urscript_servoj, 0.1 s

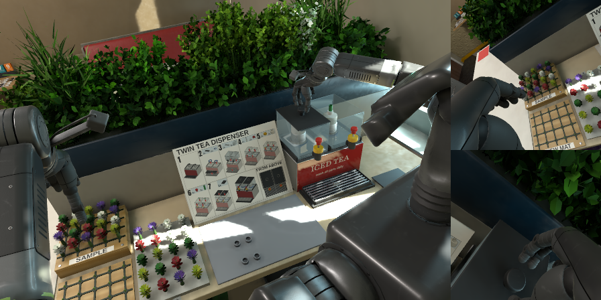R joints 104 47 -94 77 72 -70 46, 623 -326 1131, 2 0 -100, 97 -22 1, 44, tips 15 18 125, 24 76 125, 6 77 126, -10 41 66, -21 39 60. L joints 10 114 20 94 111 -80 12, 378 463 1313, 0 0 -100, -100 0 0, 96, tips 15 12 123, 21 -106 124, 4 -106 125, -13 -107 122, -28 -104 102. Torso joints 346. Base. Camera -143 393 1670, 74 -36 -56, -51 -85 -13
servoj([1.8220, 0.8221, -1.6482, 1.3361, 1.2549, -1.2170, 0.7963]) # right
rq_move(138) # right
set_thumb([0.015, 0.018, 0.125]) # right
set_index([0.024, 0.076, 0.125]) # right
set_middle([0.006, 0.077, 0.126]) # right
set_ring([-0.010, 0.041, 0.066]) # right
set_little([-0.021, 0.039, 0.060]) # right
servoj([0.1775, 1.9869, 0.3544, 1.6346, 1.9334, -1.3971, 0.2032]) # left
rq_move(0) # left
set_thumb([0.015, 0.012, 0.123]) # left
set_index([0.021, -0.106, 0.124]) # left
set_middle([0.004, -0.106, 0.125]) # left
set_ring([-0.013, -0.107, 0.122]) # left
set_little([-0.028, -0.104, 0.102]) # left
set_torso([0.346])
set_base([0.000, 0.000, 0.0000])

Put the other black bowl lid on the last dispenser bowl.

servoj([1.8551, 0.8683, -1.6332, 1.3994, 1.2654, -1.2638, 0.7975]) # right
rq_move(134) # right
set_thumb([0.015, 0.017, 0.125]) # right
set_index([0.024, 0.077, 0.125]) # right
set_middle([0.006, 0.078, 0.126]) # right
set_little([-0.021, 0.039, 0.059]) # right
